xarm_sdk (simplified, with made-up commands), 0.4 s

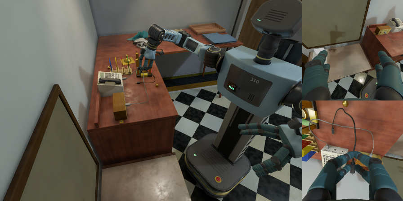R 393 -470 218, 29 -21 -94, 22 97 -15, 0, tips 18 -2 131, 19 7 132, -19 11 130, -19 -11 130. L 429 218 288, 63 -54 -56, -62 -78 6, 112, tips 19 66 131, 19 -66 131, -19 -66 131, -19 66 131. Base. Camera 808 276 715, -39 -63 -67, -84 54 -2
right.set_servo_cartesian([393.0, -469.8, 218.2, -171.2, 18.9, 170.3])
right.set_gripper_position(0)
right.move_thumb(18.1, -2.0, 131.2)
right.move_index(18.6, 6.9, 132.3)
right.move_middle(-18.6, 11.3, 130.1)
right.move_ring(-18.6, -11.0, 130.4)
left.set_servo_cartesian([429.0, 217.9, 287.8, 174.1, -55.8, -33.5])
left.set_gripper_position(850)
left.move_thumb(18.6, 66.1, 131.0)
left.move_index(18.6, -66.1, 131.0)
left.move_middle(-18.6, -66.1, 131.0)
left.move_ring(-18.6, 66.1, 131.0)
base.move(0.0, 0.0, 0.0)

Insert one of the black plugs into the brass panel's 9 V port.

right.set_servo_cartesian([458.9, -458.3, 144.4, -175.3, 17.3, 166.1])
right.move_thumb(18.3, 27.4, 109.4)
right.move_index(18.6, -35.6, 95.7)
right.move_middle(-18.6, -27.1, 101.3)
right.move_ring(-18.6, 27.8, 100.9)
left.set_servo_cartesian([429.0, 217.9, 287.7, 174.0, -55.8, -33.4])
base.move(0.2, -0.1, 0.0)
